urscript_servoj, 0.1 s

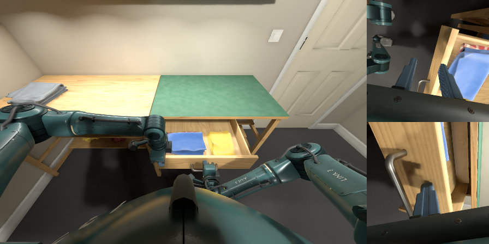R joints 56 27 -125 107 -18 -87 34, 405 -109 722, 87 -1 -50, 50 0 87, 0. L joints 78 32 -100 114 71 -80 -5, 374 90 831, 5 2 -100, 100 -1 5, 40. Torso joints 385. Base. Head 0 45. Camera 110 0 1315, 71 0 -71, 0 -100 0
servoj([0.9728, 0.4641, -2.1753, 1.8609, -0.3205, -1.5230, 0.5859]) # right
rq_move(255) # right
servoj([1.3618, 0.5599, -1.7486, 1.9951, 1.2311, -1.4000, -0.0910]) # left
rq_move(163) # left
set_torso([0.385])
set_base([0.000, 0.000, 0.0000])
set_head([0.0011, 0.7868])

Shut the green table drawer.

servoj([0.9845, 0.4643, -2.1616, 1.8369, -0.3068, -1.4899, 0.5803]) # right
rq_move(254) # right
servoj([1.3617, 0.5598, -1.7484, 1.9941, 1.2318, -1.3997, -0.0922]) # left
set_base([0.000, 0.000, 0.0001])
set_head([0.0022, 0.7861])
